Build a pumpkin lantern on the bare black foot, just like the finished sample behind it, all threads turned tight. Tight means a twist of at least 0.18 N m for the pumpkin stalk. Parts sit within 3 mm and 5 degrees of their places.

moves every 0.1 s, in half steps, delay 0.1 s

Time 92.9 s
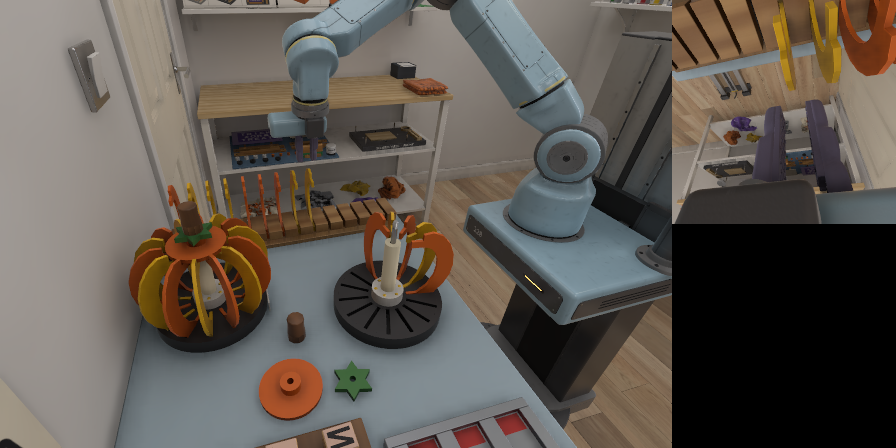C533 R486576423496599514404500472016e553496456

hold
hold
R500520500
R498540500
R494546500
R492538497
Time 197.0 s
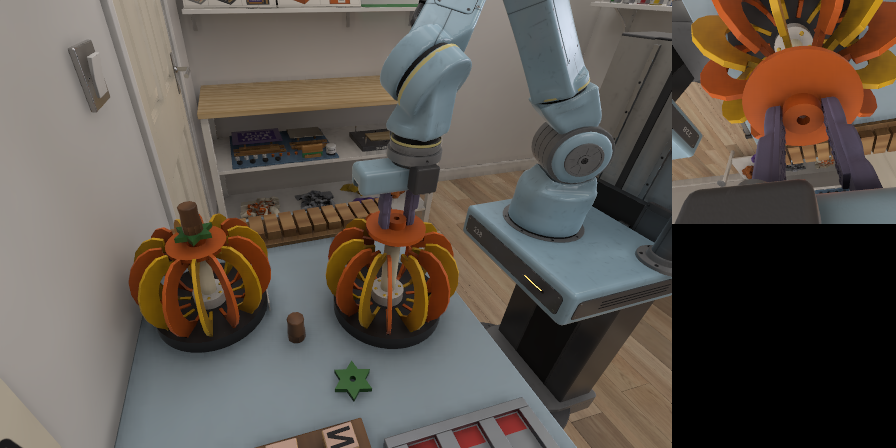C533 R524573361500600500404500473027e563481420

hold
R500502502
hold
hold
hold
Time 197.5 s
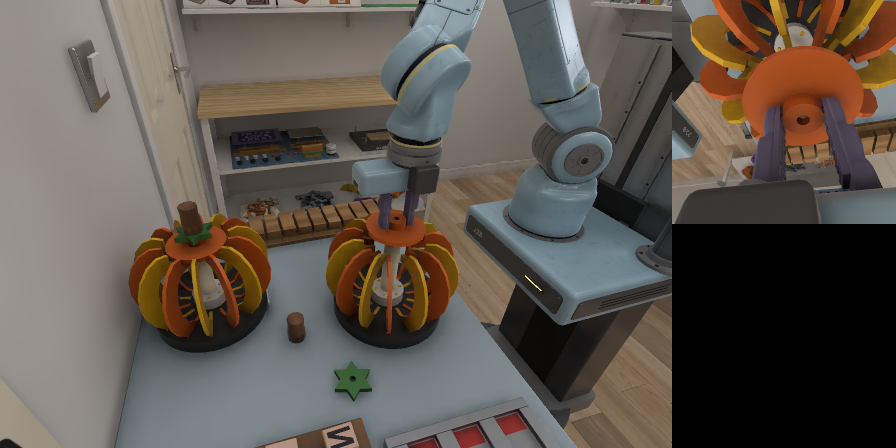C533 R524573362500600500404500473027e563481420

R500510498
R500520498
R500526498
R500522498
R500514498
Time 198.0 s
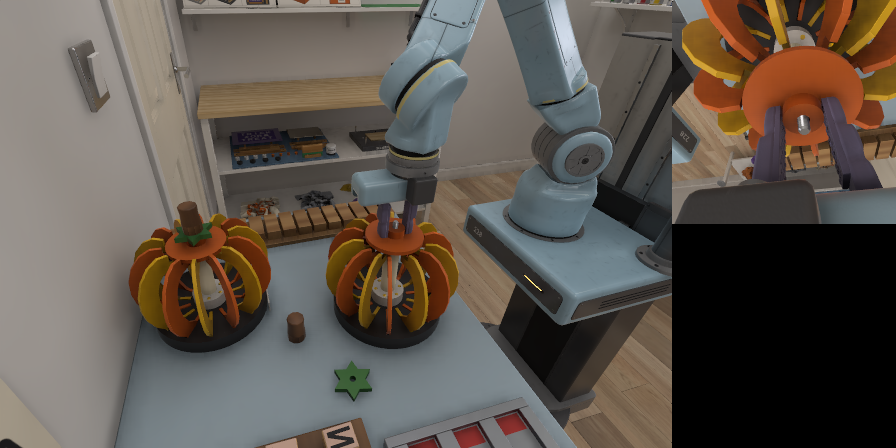C533 R524577361501600500404500473027e561482420

hold
hold
hold
R500500498
R500504498
R500506498
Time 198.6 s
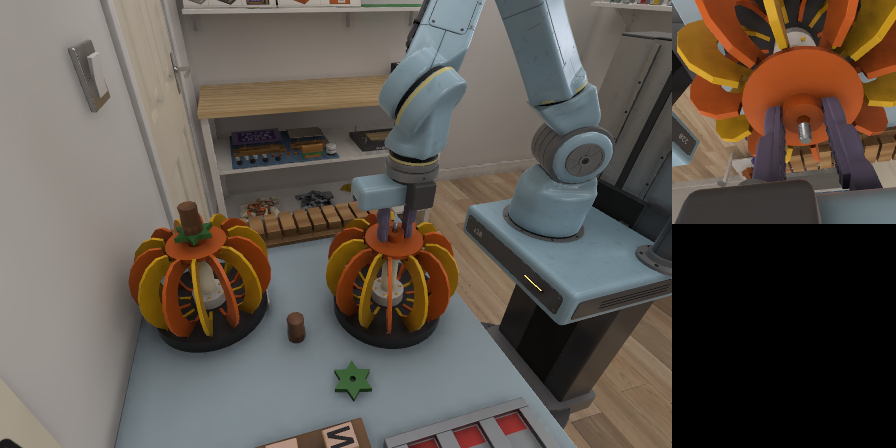C533 R524579361500600500404500473027e560483419

R500508498
R500506498
R500500500
hold
hold
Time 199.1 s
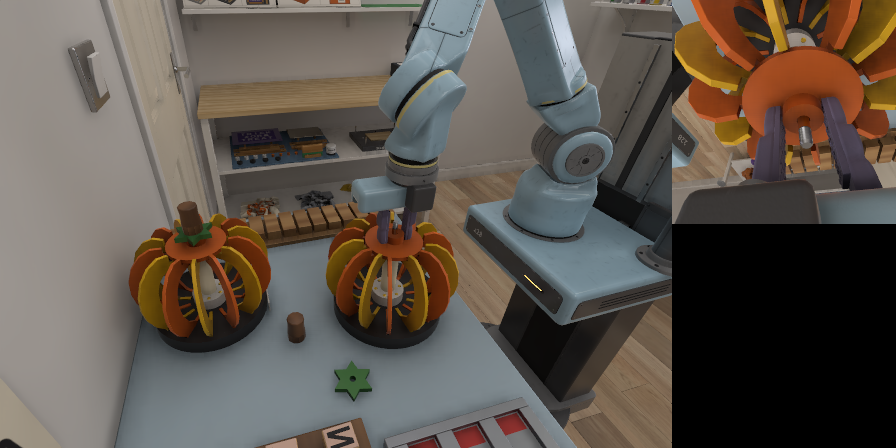C533 R524579361500600500404500473027e560483419

hold
hold
hold
R500500498500500500511
hold
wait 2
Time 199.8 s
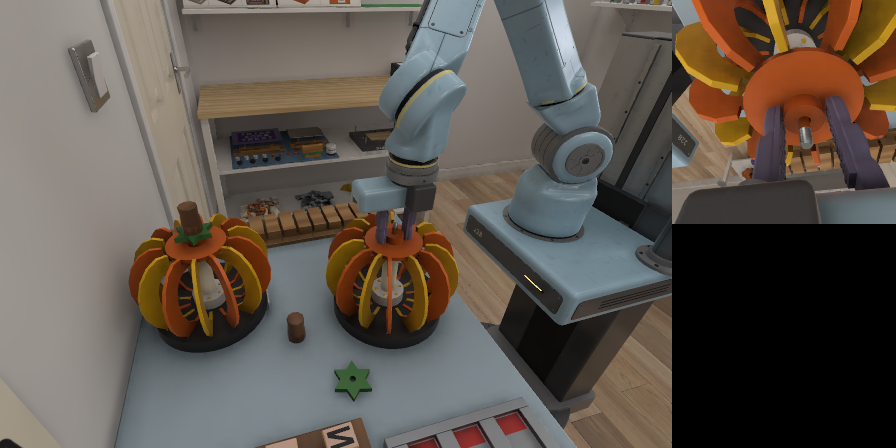C533 R524579361500600500404500473038e560483419

hold
hold
R502494502
R506490502
R506486500
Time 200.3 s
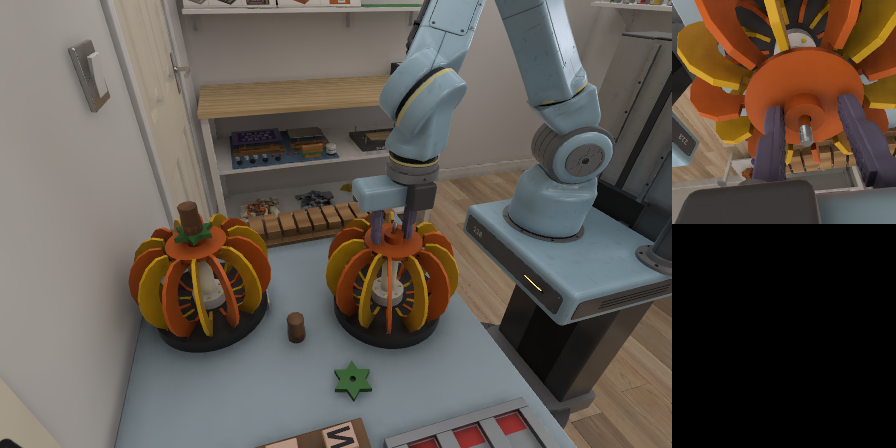C533 R525578361500600500404500473038e561482419

R502480500
R500466500
R500454498
R497456490500508500500
R491466477500520500514
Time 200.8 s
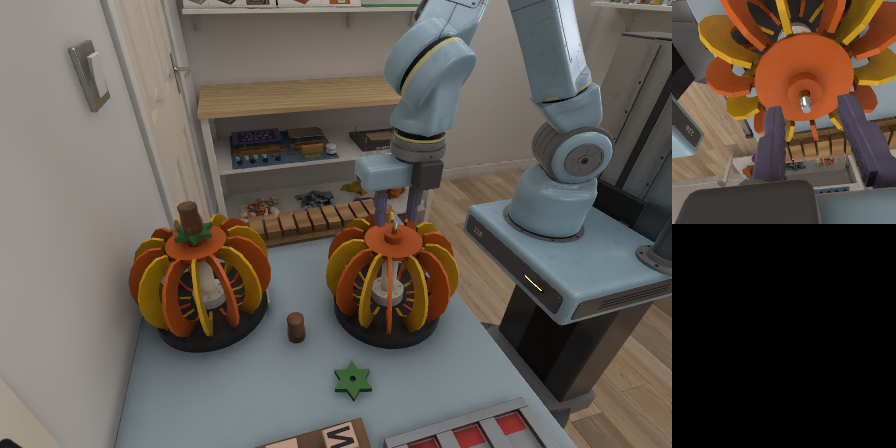C533 R525570361500600500404500474038e565480420

R485492459500536500500
R478516440500550500500
R471532426500564500500
R469538418500572500500
R468540414500576500500
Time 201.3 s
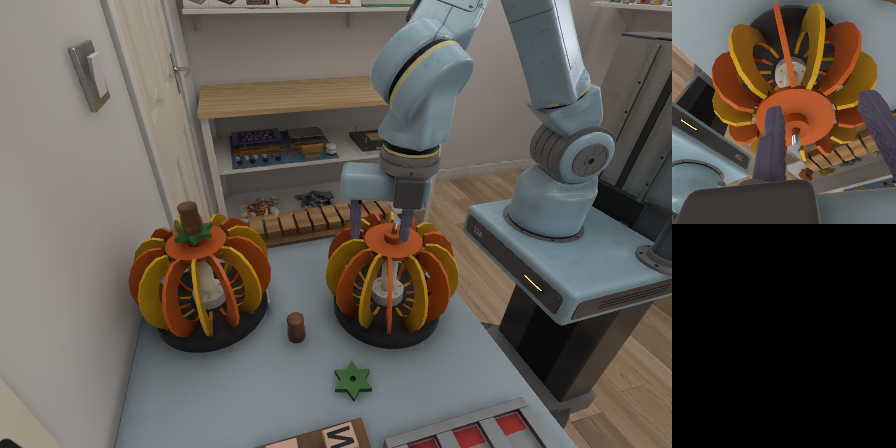C533 R518573344500600500403500525052e558486406

R468540414500576500500
R467550416498576500500
R469564420498572502500
R476584436500556502500e466566434
R483596455500540500500
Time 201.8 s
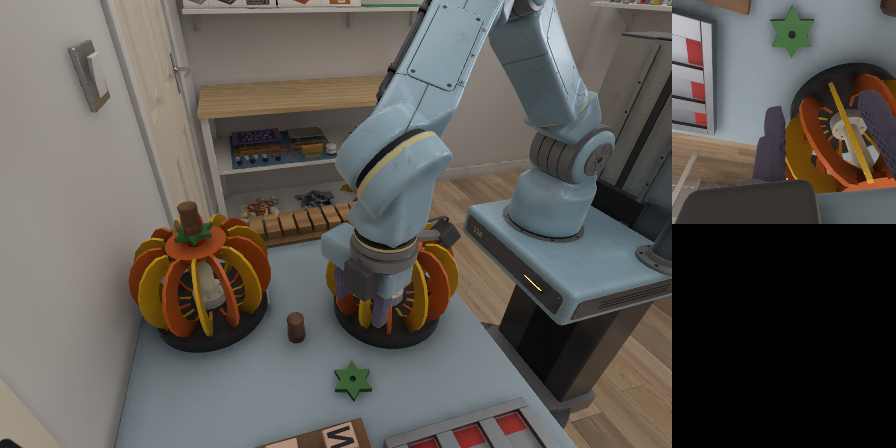C533 R510586324500600500436500577052e550498388

R488600475500524500500
R495588488500512500500
R500560496
R500534500
R500512502
